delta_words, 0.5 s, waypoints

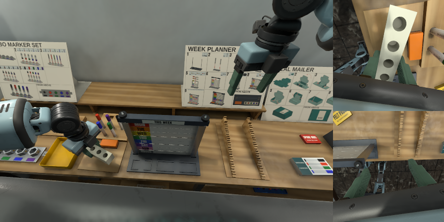R 227 246 306, 1 100 0, 99 0 14, 80. L -298 525 257, 1 100 0, 43 0 90, 35. Base. Head 4 48. Camera 627, 0 74 67, 100 0 0

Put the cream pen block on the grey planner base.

R right 0 L right 0 tipaway 0 close 9 B474448570
